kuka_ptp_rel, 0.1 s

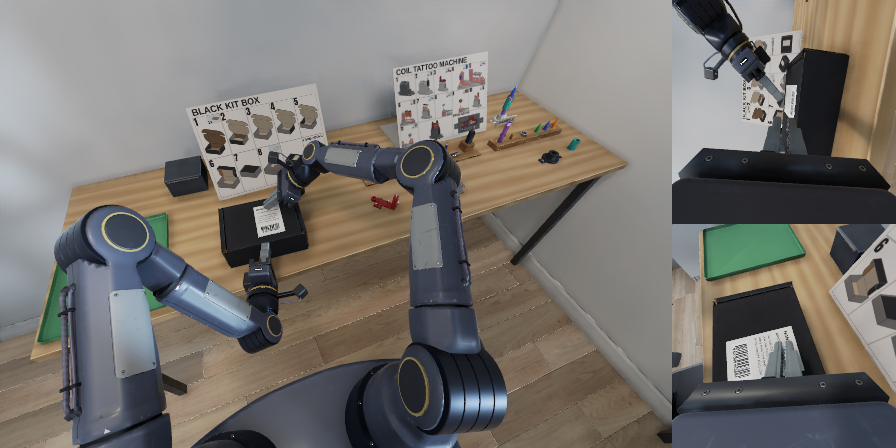R joints 15 66 30 62 -5 46 101, 659 -49 106, 17 68 -71, 97 -24 1, 3. L joints -8 73 14 123 5 -94 59, 500 -8 112, 96 -24 -13, -13 2 -99, 9. Torso joints 538. Base. Camera 46 -28 745, 58 -22 -78, -36 -93 0

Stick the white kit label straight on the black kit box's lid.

R: PTP_REL {A1 0.76, A2 -1.32, A3 0.20, A4 4.13, A5 0.13, A6 -2.60, A7 0.11}
R: GRIP(26.0)
L: PTP_REL {A1 1.05, A2 -1.64, A3 -0.40, A4 2.93, A5 -0.47, A6 0.02, A7 0.69}
L: GRIP(30.6)
SET_torso({t1 1.1})
